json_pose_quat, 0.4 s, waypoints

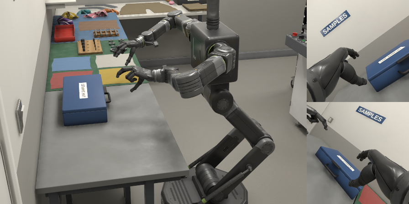R 442 -219 1045, 59 37 -72, 61 39 69, 83, tips 15 -3 125, 24 96 125, 6 96 125, -10 40 66, -21 39 59. L 463 106 1044, 76 -15 -63, -62 13 -78, 84, tips 15 3 124, 24 -96 126, 7 -96 125, -10 -40 66, -21 -39 60. Base. Camera 673 1883 1808, -17 -88 -44, -98 19 -1
{"right": {"position": [0.442, -0.219, 1.045], "rotation": [0.181, 0.448, 0.813, 0.325], "gripper": 0.083, "thumb": [0.015, -0.003, 0.125], "index": [0.024, 0.096, 0.125], "middle": [0.006, 0.096, 0.125], "ring": [-0.010, 0.040, 0.066], "little": [-0.021, 0.039, 0.059]}, "left": {"position": [0.463, 0.106, 1.044], "rotation": [0.273, -0.570, 0.700, -0.333], "gripper": 0.084, "thumb": [0.015, 0.003, 0.124], "index": [0.024, -0.096, 0.126], "middle": [0.007, -0.096, 0.125], "ring": [-0.010, -0.040, 0.066], "little": [-0.021, -0.039, 0.060]}, "base": [0.000, 0.000, 0.000]}

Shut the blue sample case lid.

{"right": {"position": [0.441, -0.219, 1.047], "rotation": [0.183, 0.453, 0.810, 0.326], "thumb": [0.015, -0.002, 0.125]}, "left": {"position": [0.461, 0.109, 1.047], "rotation": [0.269, -0.568, 0.704, -0.330]}}
